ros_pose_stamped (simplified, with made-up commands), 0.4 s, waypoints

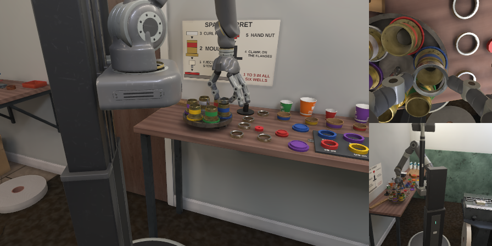R 380 345 137, 0 1 -100, 74 -67 0, 48, tips 0 -37 175, 30 95 176, 0 34 177, -30 95 176. Base. Camera 115 -693 458, 8 92 -39, 100 -9 -1
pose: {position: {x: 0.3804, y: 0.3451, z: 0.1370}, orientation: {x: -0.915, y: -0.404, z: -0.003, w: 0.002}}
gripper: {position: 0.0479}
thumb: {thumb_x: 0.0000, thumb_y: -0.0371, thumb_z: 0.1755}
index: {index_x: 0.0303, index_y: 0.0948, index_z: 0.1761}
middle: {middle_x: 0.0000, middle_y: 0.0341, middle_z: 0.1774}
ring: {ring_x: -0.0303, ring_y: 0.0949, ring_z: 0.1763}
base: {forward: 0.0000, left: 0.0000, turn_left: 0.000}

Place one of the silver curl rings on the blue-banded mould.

pose: {position: {x: 0.3811, y: 0.3456, z: 0.1329}, orientation: {x: -0.916, y: -0.400, z: -0.004, w: 0.002}}
gripper: {position: 0.0332}
thumb: {thumb_x: 0.0000, thumb_y: -0.0186, thumb_z: 0.1707}
index: {index_x: 0.0303, index_y: 0.0947, index_z: 0.1761}
middle: {middle_x: 0.0000, middle_y: 0.0072, middle_z: 0.1694}
ring: {ring_x: -0.0303, ring_y: 0.0948, ring_z: 0.1764}
